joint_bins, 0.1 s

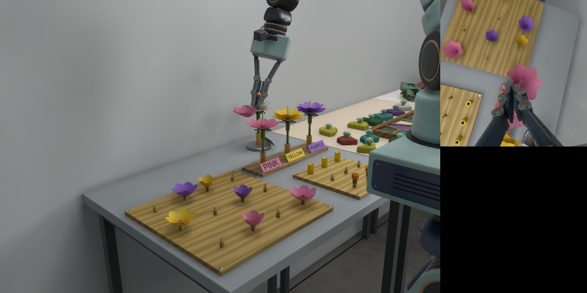R joints 43 35 42 98 -8 53 -124, 543 -22 218, 7 28 -96, 84 50 21, 2. Torso joints 384. Base. Camera -254 817 475, 71 -62 -32, -67 -75 -4

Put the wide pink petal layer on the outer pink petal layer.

129 128 128 126 128 130 127 0 128 128 128 128
